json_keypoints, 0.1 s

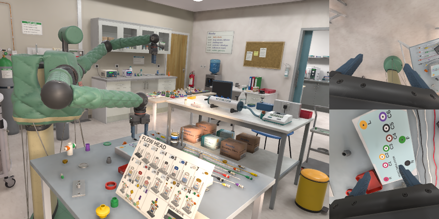R 530 -450 163, 1 0 -100, 90 43 1, 76. L 742 430 548, 0 0 -100, 0 -100 0, 110. Base. Camera 377 -1776 642, 21 95 -23, 98 -21 5
{"right": {"points": [529.0, -450.4, 283.5, 486.2, -470.6, 163.1, 573.3, -429.5, 163.8]}, "left": {"points": [741.8, 430.3, 668.3, 741.8, 365.3, 548.3, 741.7, 495.3, 548.3]}, "base": [0.0, 0.0, 0.000]}

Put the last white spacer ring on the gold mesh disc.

{"right": {"points": [474.8, -489.7, 281.0, 430.0, -504.9, 160.7, 521.1, -473.9, 161.3]}, "left": {"points": [742.5, 430.1, 668.0, 742.3, 365.0, 548.1, 742.2, 495.0, 548.0]}}
